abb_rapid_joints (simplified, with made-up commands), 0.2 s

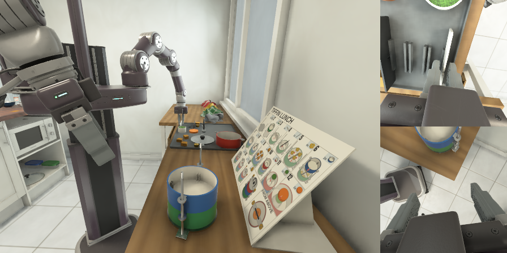R joints -4 43 5 85 29 47 -101, 535 -70 1119, 3 36 -93, 100 -9 0, 94. L joints 117 49 49 52 0 30 -159, -133 579 895, 0 0 -100, -66 -75 0, 16. Torso joints 869. Base. Camera 872 -117 1250, -75 59 -30, 61 79 1
T_ROB_R: MoveAbsJ [-4.5,42.9,5.3,85.3,29.3,46.8,-100.7], v10, fine, tool0;
T_ROB_R: g_MoveTo 94.0;
T_ROB_L: MoveAbsJ [116.6,49.4,49.1,52.1,0.5,29.5,-158.6], v10, fine, tool0;
T_ROB_L: g_MoveTo 16.3;
Set_torso [869.4];
Set_base [0.0,0.0,0.0];

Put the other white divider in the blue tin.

T_ROB_L: MoveAbsJ [116.4,49.5,49.1,52.1,0.4,29.6,-157.9], v10, fine, tool0;
T_ROB_L: g_MoveTo 0.3;
